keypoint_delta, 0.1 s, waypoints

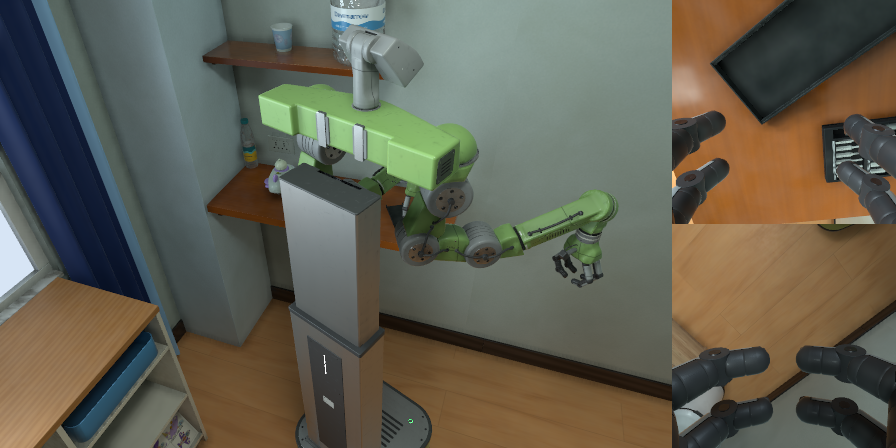R 631 1008 1016, 0 100 0, -49 0 87, 15, tips 18 -16 130, 18 15 130, -18 15 130, -18 -15 131. L 250 1109 1498, 1 100 1, 48 -1 87, 79, tips 18 48 147, 18 -47 147, -18 -47 147, -18 47 146. Base. Camera 2093, -3 61 79, 100 4 0

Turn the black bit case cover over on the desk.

R500500501t500501500i500500500m500500500r500501499 L472506478540500444458499554t500500500i500501500m500500500r500500500 B500500500
